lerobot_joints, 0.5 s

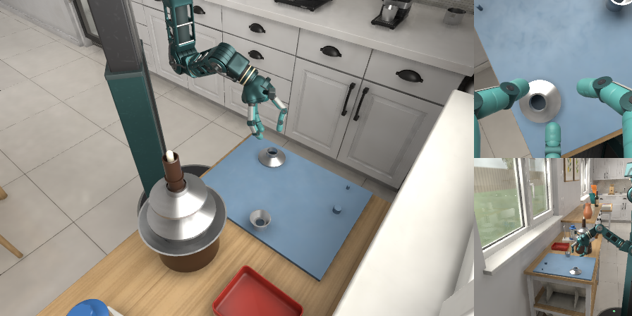R joints 66 -11 131 30 -67 127, 272 -310 164, 17 -42 -89, -92 25 -29, 58, tips 0 -37 152, 32 19 153, -32 19 152. Torso joints 716. Base. Camera 29 -981 750, 16 69 -71, 98 -22 0
{"j1.pos": 65.7, "j2.pos": -10.8, "j3.pos": 130.9, "j4.pos": 29.9, "j5.pos": -67.2, "j6.pos": 126.6, "grip.pos": 39, "thumb_x.pos": 0.0, "thumb_y.pos": -37.0, "thumb_z.pos": 152.5, "index_x.pos": 32.3, "index_y.pos": 18.6, "index_z.pos": 152.6, "middle_x.pos": -32.3, "middle_y.pos": 18.6, "middle_z.pos": 152.5, "t1.pos": 715.9, "forward.pos": 0.0, "left.pos": 0.0, "turn_left.pos": 0.0}

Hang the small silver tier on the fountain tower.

{"j1.pos": 59.5, "j2.pos": -2.2, "j3.pos": 115.1, "j4.pos": 30.0, "j5.pos": -77.7, "j6.pos": 127.9, "grip.pos": 39, "thumb_x.pos": 0.0, "thumb_y.pos": -37.1, "thumb_z.pos": 152.5, "index_x.pos": 32.5, "index_y.pos": 18.9, "index_z.pos": 152.7, "middle_x.pos": -32.5, "middle_y.pos": 18.9, "middle_z.pos": 152.5, "t1.pos": 715.9, "forward.pos": 0.0, "left.pos": 0.0, "turn_left.pos": 0.0}
